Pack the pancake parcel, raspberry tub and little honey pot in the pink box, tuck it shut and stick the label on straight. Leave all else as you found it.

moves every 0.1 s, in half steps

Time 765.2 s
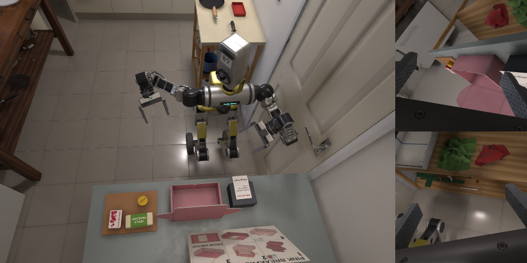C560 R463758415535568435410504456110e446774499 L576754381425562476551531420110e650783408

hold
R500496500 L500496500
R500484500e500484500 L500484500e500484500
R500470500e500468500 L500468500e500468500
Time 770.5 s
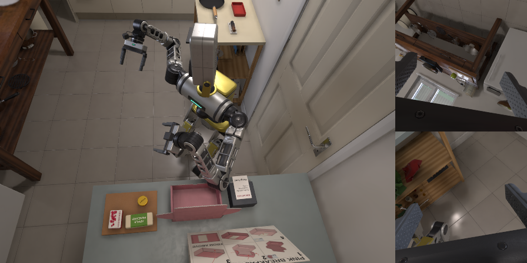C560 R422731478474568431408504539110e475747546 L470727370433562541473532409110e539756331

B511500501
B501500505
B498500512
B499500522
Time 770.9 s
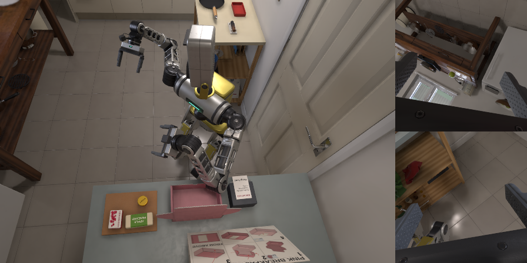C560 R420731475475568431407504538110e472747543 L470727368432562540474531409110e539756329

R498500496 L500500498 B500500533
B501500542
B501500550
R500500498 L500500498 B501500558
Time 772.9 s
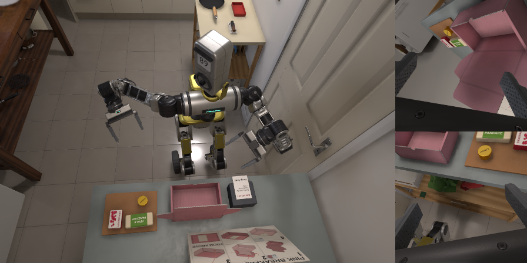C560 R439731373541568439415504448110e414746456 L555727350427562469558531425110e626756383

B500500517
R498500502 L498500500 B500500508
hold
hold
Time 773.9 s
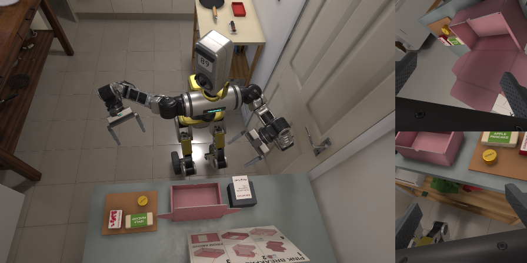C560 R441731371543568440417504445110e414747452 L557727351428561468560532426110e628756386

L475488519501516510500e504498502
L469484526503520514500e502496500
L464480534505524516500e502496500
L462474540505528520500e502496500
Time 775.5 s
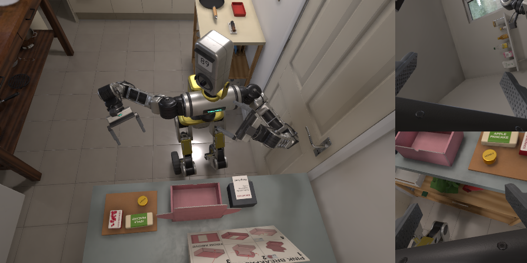C560 R441731371543568440417504445110e414747452 L538681373410464526456573447110e632750387

L523442401566488537500e510492505
L528460380576484530500e510490505
L531482366585482526500e512490507
L533508366589484521500e508488506
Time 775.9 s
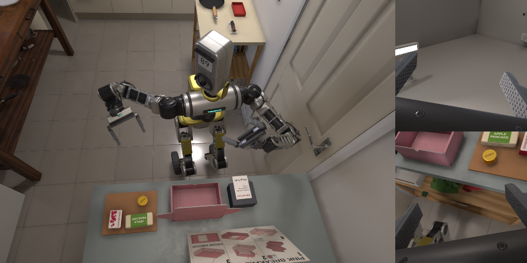C560 R441731371543568440417504445110e414747452 L544670346424438484439578488110e634747388

L531534370589484515500
L532556380589484513500e515486509
L532576394587484509500e508488506
L529594410584486506500e510488507
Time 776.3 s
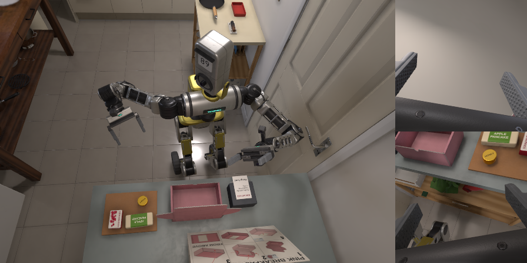C560 R441731371543568440417504445110e414747452 L551681320434456439430566529110e636744390

L526604431582488504500e510486507
L525610451578488502500e513486509
L522614469574488498500e510486507
L521610487570490496500e506490506
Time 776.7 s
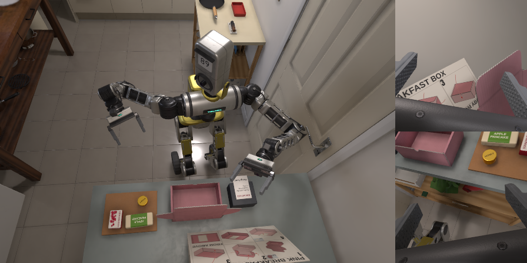C560 R441731371543568440417504445110e414747452 L556705309440498420426540554110e638742391

L520604501566492495500
L519596513560494493500
L517586521552496491500
L515572525546496494500
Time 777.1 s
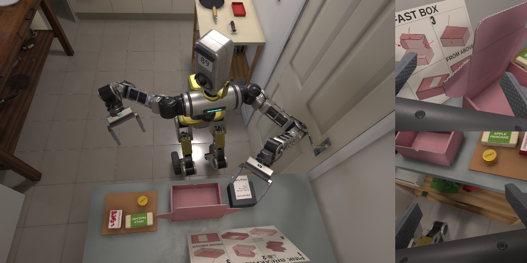C560 R441731371543568440417504445110e414746453 L560725311445536425424517563110e640740393

L513560527540498494500
L511550527534498494500
L509540524528498495500
L507528520520500495500
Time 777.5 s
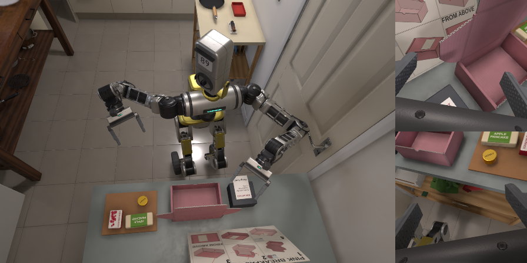C560 R441731371543568440417504445110e414746453 L563736316448554434423504564110e641738393

L507518512514500497500
L504510506
hold
hold
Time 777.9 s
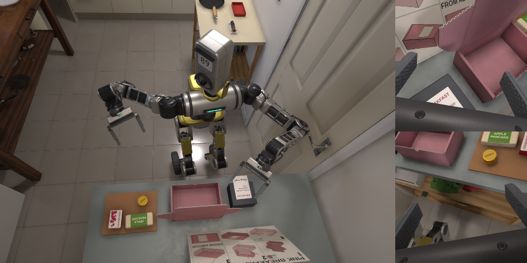C560 R441731371543568440417504445110e414746453 L564739318449561439423500564110e641738394

hold
R491492486498494502496
R480482471496488506492
R467474446493480512500
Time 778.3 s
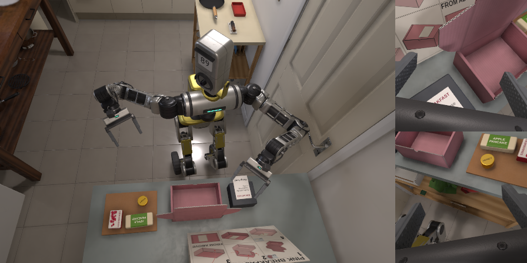C560 R438728367545568442420501440102e412745449 L564739318449560439423500564110e641738394

R460466424491472515496
R459468406491468515500
R465476398491466515496e472470383
R474490391493466512500
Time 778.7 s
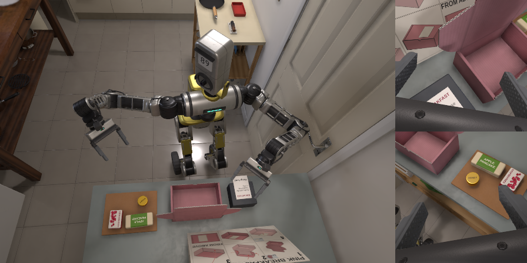C560 R430722349550569448435490425094e404737428 L564739318449560439423500564110e641738394

R484502387495466510496
R494518386496466508500
R504530390498466508496
R514546395500468506500
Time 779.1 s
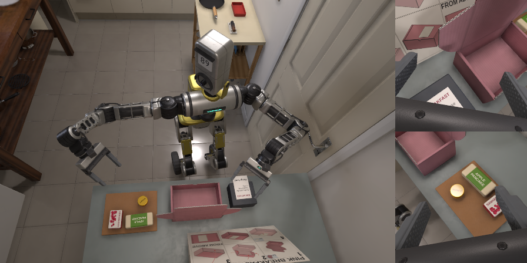C560 R429727322559572462461485409086e405731403 L564739318449560439423500564110e641738394

R525556403502468504497
R531566412504470502500
R538574420506470502497
R544582432506472500500
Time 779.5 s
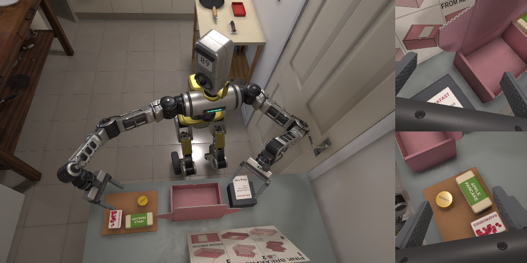C560 R437741304565573480483488402080e412731382 L564739318449560439423500564110e641738394

R551588441508472498497
R554592453510472497500
R558596463510474497500
R559594475510476497500
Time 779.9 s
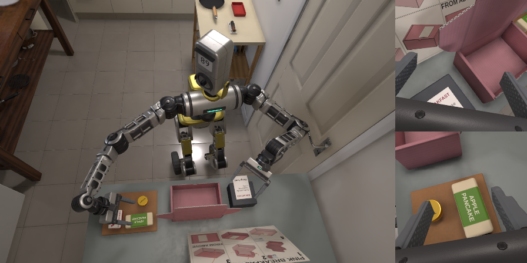C560 R449761295569572499503496400077e424735366 L564739318449561439423500564110e641738394

R557588485510478497500
R552578491506484498500
R544564498504492498500
R530542502
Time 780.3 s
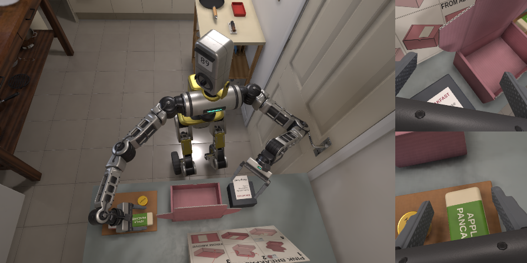C560 R459777293570571510514500401077e431741359 L564739318449560439423500564110e641738394

R518524503
R508510502500500500500
R502504500
hold
